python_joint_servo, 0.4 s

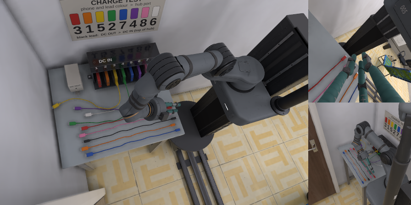R joints 18 -31 63 101 -18 84 -112, 327 7 93, -82 -9 -57, -57 -6 82, 23. Torso joints 789. Base. Camera 678 267 960, -27 -32 -91, -94 30 17
arm.servo_j([0.315, -0.538, 1.096, 1.771, -0.320, 1.464, -1.961])
arm.gripper.move(0.023)
torso.move(0.789)
base.move(0.000, 0.000, 0.000)

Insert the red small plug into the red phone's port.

arm.servo_j([0.329, -0.518, 1.160, 1.752, -0.235, 1.405, -1.927])
